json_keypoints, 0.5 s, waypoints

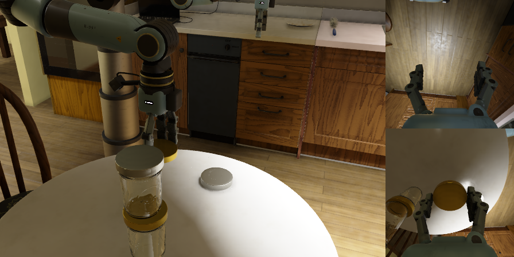R 347 -581 128, -2 0 -100, 16 99 -1, 74. L 501 241 187, 0 0 -100, 0 100 0, 104. Camera 560 -1207 527, -19 86 -47, 98 22 1
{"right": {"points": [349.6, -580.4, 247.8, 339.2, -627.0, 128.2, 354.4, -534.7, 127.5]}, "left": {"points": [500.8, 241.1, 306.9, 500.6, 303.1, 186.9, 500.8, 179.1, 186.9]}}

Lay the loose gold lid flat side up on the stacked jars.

{"right": {"points": [361.0, -639.1, 353.8, 355.9, -682.5, 233.7, 370.8, -595.8, 233.9]}, "left": {"points": [501.2, 241.4, 306.8, 501.0, 303.4, 186.8, 501.2, 179.4, 186.8]}}
